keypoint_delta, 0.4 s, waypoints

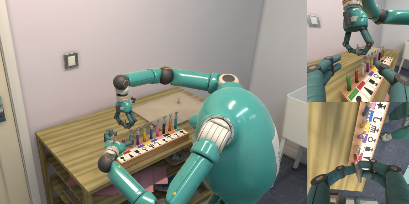R -115 802 1327, 8 100 -4, 82 -9 -57, 6, tips 0 -13 129, 12 8 129, -12 11 131. L -130 791 1238, 15 5 99, 99 7 -15, 80, tips 0 49 145, 12 -48 147, -12 -48 147. Base. Camera 977, 1 45 89, 100 -3 0

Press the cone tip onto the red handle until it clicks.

R479527478504499493497499504t500503498i500499500m500495497 L487500490505500499496500500t500500500i500500500m500500500 B500500500
